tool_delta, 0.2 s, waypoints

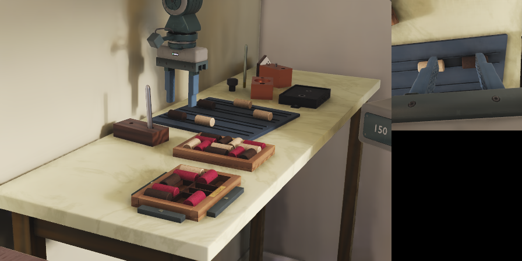R -26 360 1386, 0 100 0, -82 0 58, 51. Base. Camera 1248, 1 30 95, 100 -2 0

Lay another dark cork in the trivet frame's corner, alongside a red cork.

R480522508500500502500
